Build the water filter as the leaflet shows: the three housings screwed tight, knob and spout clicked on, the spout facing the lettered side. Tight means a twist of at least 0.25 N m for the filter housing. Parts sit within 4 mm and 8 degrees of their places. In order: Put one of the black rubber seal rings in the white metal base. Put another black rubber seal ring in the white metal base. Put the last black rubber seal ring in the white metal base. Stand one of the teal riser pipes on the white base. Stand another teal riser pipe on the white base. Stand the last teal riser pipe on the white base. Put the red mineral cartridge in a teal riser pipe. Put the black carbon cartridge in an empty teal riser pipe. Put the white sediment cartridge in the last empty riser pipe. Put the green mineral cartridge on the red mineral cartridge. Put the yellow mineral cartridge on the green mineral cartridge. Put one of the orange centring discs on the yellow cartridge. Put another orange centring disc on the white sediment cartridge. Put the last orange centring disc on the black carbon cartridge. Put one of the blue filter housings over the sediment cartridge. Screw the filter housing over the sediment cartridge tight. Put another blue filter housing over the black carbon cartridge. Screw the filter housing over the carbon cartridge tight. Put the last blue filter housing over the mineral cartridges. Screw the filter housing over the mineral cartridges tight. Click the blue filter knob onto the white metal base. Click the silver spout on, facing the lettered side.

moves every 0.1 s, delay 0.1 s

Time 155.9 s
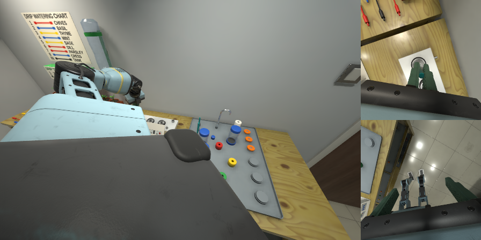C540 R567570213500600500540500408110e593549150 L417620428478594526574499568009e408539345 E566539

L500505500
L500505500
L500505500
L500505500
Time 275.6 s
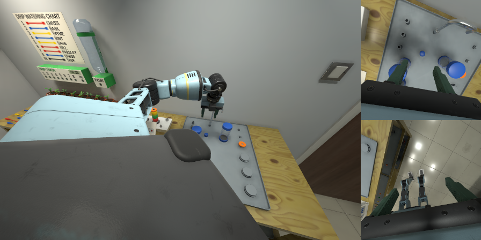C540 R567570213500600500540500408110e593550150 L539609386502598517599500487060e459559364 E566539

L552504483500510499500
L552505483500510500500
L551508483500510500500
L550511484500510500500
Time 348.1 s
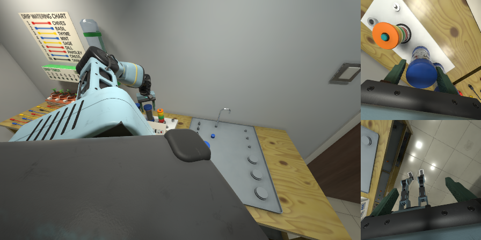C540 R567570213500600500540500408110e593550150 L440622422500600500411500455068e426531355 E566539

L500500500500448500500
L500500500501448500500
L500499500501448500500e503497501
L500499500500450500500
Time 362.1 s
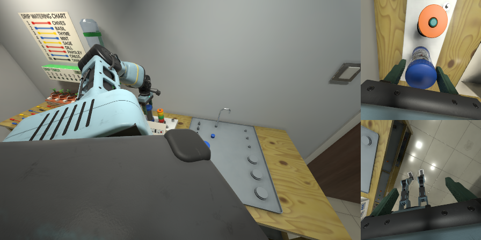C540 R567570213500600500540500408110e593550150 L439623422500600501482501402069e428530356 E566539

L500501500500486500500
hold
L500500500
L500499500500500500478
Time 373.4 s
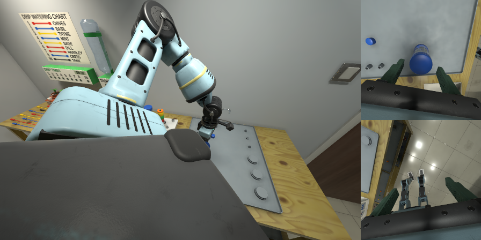C540 R567570213500600500540500408110e594550150 L526622346500600500448500414076e477508352 E566539

L500521500
L500511500
hold
hold
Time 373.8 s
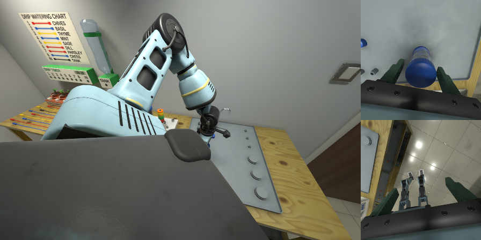C540 R567570213500600500540500408110e593550150 L525632345501600500448501415076e482512353 E566539

L500500500499500500473
hold
hold
hold
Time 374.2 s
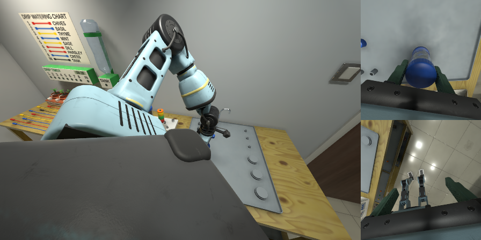C540 R567570213500600500540500408110e594550150 L525632345501600499448500414057e482513353 E566539

hold
L500500500500500500492
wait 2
L498487502500498500500
L495475506501496500500
L486470515501493500500
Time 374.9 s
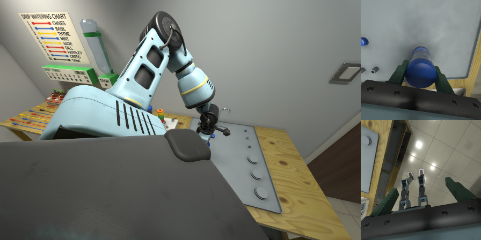C540 R567570213500600500540500408110e593550150 L525628346501600500450500413057e480512353 E566539

L477470525500491500500
L471473531499490500500
L468477534499489501500
L468480535500489501500
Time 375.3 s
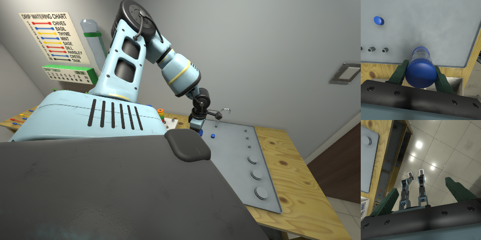C540 R567570213500600500540500408110e594550150 L514616358501600500462500407057e462506353 E566539

L468480535501489500500
L467480536501489500500
L467481536500489501500
L467481536500489501500
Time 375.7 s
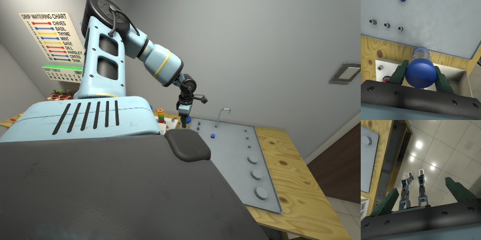C540 R567570213500600500540500408110e594550150 L500607373502600500478501402057e445505350 E566539

L467480536500489501500
L467480536500489500500
L467480536500489500500
L467480536501489501500e487503496
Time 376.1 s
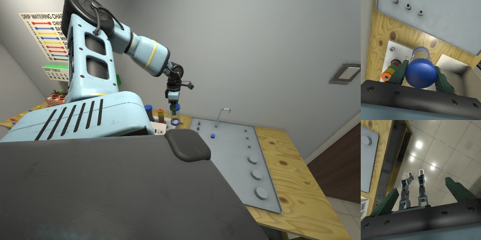C540 R567570213500600500540500408110e594550150 L486598389501600500495500400057e435503346 E566539

L468481535501489501500
L468482535500489500500
L468482536500489500500
L470487533500490501500
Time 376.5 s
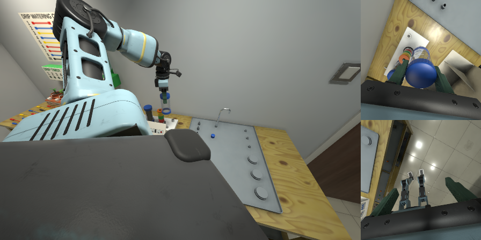C540 R567570213500600500540500408110e593550150 L471590405501600500512500401057e431505345 E566539

L474493528500492501500
L482502520501494500500
L489509512501496500500
L494508506
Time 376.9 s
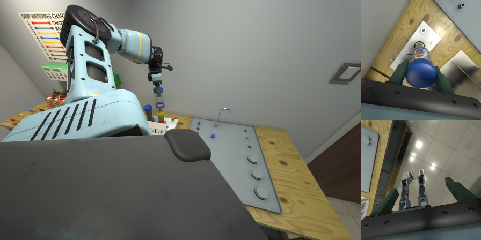C540 R567570213500600500540500408110e593550150 L461588416501600500523500403057e430509348 E566539

hold
hold
hold
hold
L501506500
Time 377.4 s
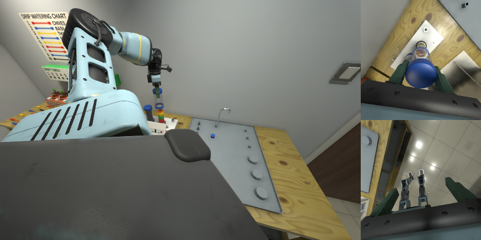C540 R567570213500600500540500408110e593550150 L460590417501600501523500403057e431511349 E566539

L502512499
L501512499
L500508500
L500508500
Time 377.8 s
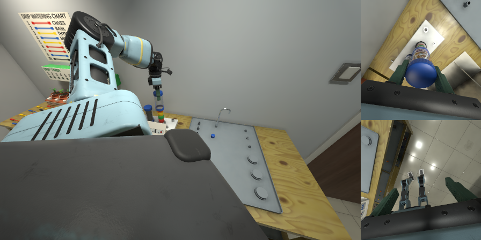C540 R567570213500600500540500408110e593550150 L461594416501600501524500403057e431512350 E566539

L500509500
L500509500
L500507500
L500504500
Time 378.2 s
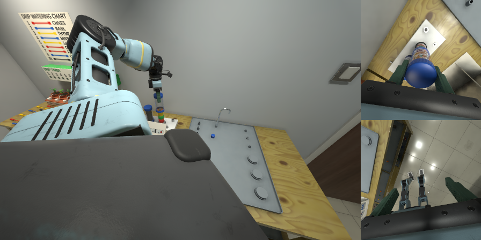C540 R567570213500600500540500408110e593550150 L461598416501600501523500403057e431514351 E566539

hold
hold
hold
L500515500
L500531500
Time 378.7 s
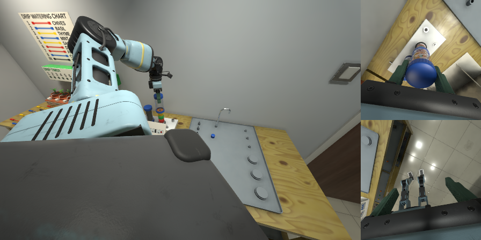C540 R567570213500600500540500408110e593550150 L461599417501600501523501403057e431514351 E566539

L500541500
L500541500e500524510
L500535499e499522508
L500524500
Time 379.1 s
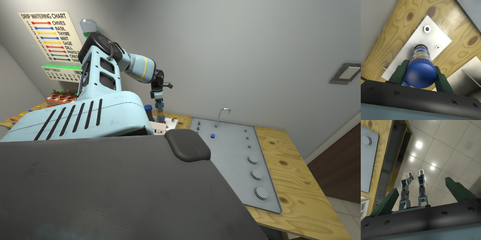C540 R567570213500600500540500408110e593550150 L461616416501600500524500403057e431523355 E566539

L500513500
L501505500
hold
L501500500
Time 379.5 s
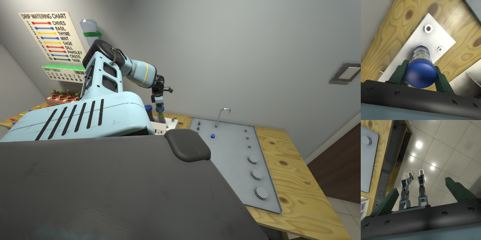C540 R567570213500600500540500408110e594550150 L461622417501600501524500403057e432527356 E566539

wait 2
L501500500500521500500
L501500500500543500500
L501500500500551500500
L501500500500551500500
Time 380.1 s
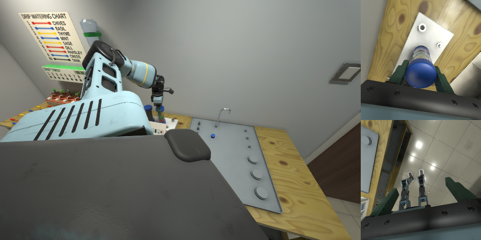C540 R567570213500600500540500408110e594550150 L461622417501600501493501400057e431528356 E566539

L501500500500551501500
L501500500500551501500
L501500500499551500500
L501500500499552500500
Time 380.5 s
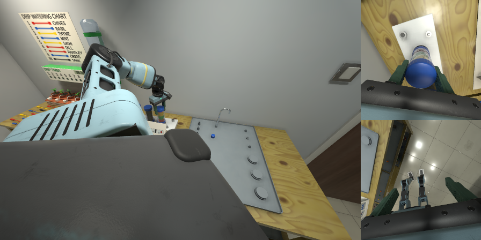C540 R567570213500600500540500408110e594550150 L461622417500600501426501433057e429530356 E566539

L501500500499552501500
L501500500500551501500
L501500500500551501500
L501500500500552501500
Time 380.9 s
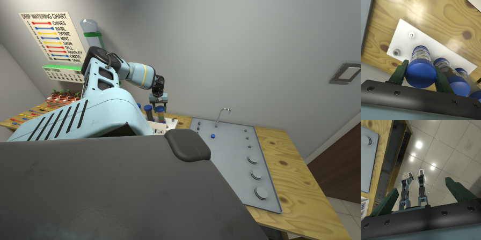C540 R567570213500600500540500408110e594550150 L461622417501600501400501504057e428532356 E566539

L501500500500552501500
L501500500500551501500e496507500
L501501500500551501500
L501501500500551501500
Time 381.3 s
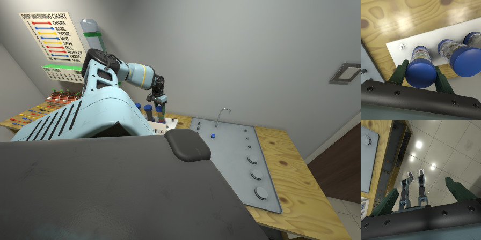C540 R567570213500600500540500408110e594550150 L461622417501600500431500573057e426534356 E566539

L501501500500551501500
L501501500500552500500
L501501500500552500500
L501501500500551500500
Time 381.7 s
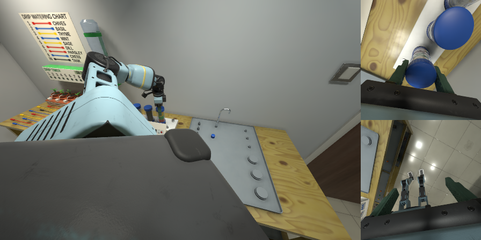C540 R567570213500600500540500408110e594550150 L461622417500600500502500600057e426535356 E566539

L501501500500551500500
L501501500500551500500
L501501500500551500500
L501501500500552500500
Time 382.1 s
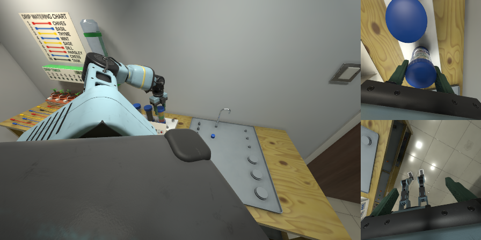C540 R567570213500600500540500408110e594550150 L461622417501600500571499571057e425536356 E566539

L501501500500552500500
L501501500500549500500
L501501500500540500500
L501501500500529500511
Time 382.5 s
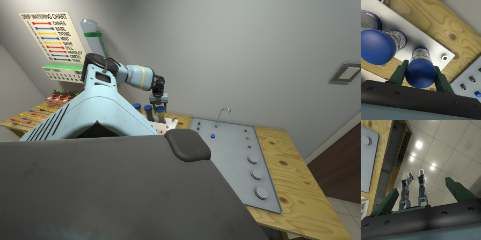C540 R567570213500600500540500408110e594550150 L461622417501600501600499502057e425536355 E566539

L501501500500515500500
L501501500500505500500
hold
L500500500500496501500
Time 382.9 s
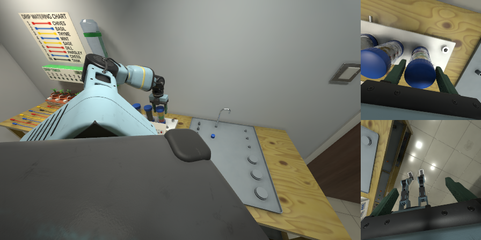C540 R567570213500600500540500408110e593550150 L461623417501600501597499475068e425536355 E566539

L500500500500478500500e499503500
L500500500500458500500
L500500500500449500500
L499500500500448500500
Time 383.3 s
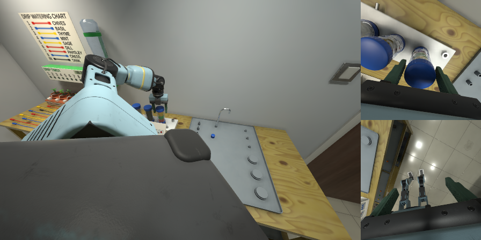C540 R567570213500600500540500408110e593550150 L461622417501600501600499508068e424537355 E566539

L500500500500448500500
L500500500500448500500
L500500500501448500500
L500500500501448500500
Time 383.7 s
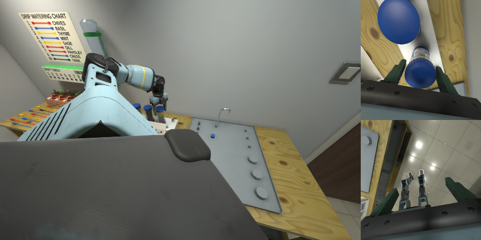C540 R567570213500600500540500408110e593550150 L461622416500600500565500576068e425536356 E566539

L500499500500448500500
L500499500500448500500e500500500
L500500500500448500500
L500501500500448500500
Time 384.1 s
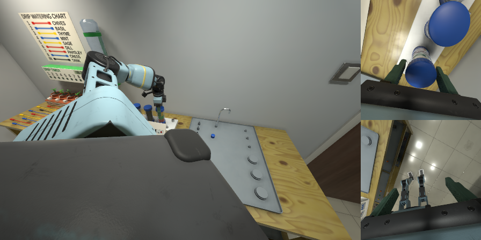C540 R567570213500600500540500408110e593550150 L461622417500600500491500600068e426535356 E566539

L500500500501448500500
L500499500501448500500
L500500500500448500500
L500501500500448500500
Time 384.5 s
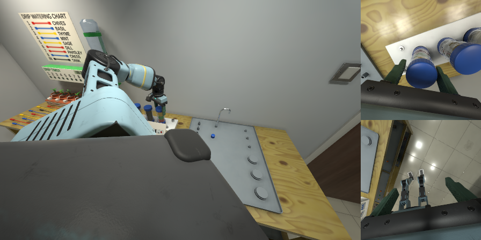C540 R567570213500600500540500408110e593550150 L461622417500600500423500564068e427533356 E566539

L500500500501448500500
L500499500501448500500e500498500
L500500500500448500500
L500500500500448500500
